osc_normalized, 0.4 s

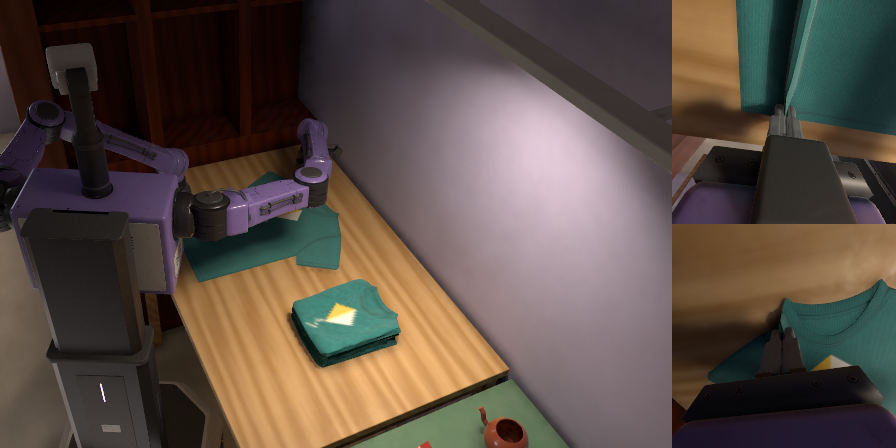R 568 -493 810, 0 0 -100, -90 -44 0, 6. L 377 -101 810, 0 0 -100, -90 -43 0, 4. Base. Camera -1167 -436 2119, 76 -7 -64, -2 -100 8

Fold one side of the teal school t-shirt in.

[-0.095, -0.050, 0.159, -0.032, 0.029, 0.000, 0.90, -0.093, -0.048, 0.163, -0.001, 0.025, -0.001, 1.00, 0.000, 0.000, 0.000]
